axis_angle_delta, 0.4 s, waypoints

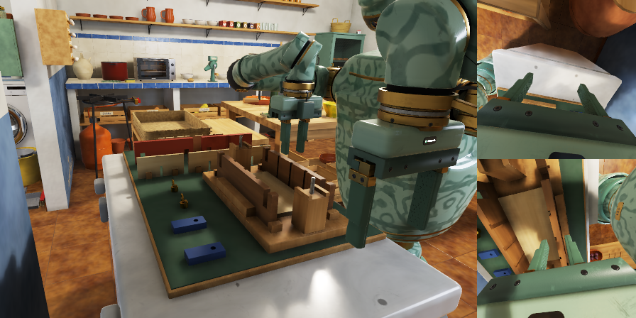R 379 7 139, -1 0 -100, -99 -11 1, 32. L 468 393 166, -1 0 -100, 100 9 -1, 88. Base. Camera 740 632 347, -32 -89 -32, -94 33 4

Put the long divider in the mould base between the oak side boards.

right position: 3.1 -7.6 4.2; rotation: -0.01 0.00 1.00 16.7
left position: 0.0 0.0 0.0
base: 0.0 0.0 0.0
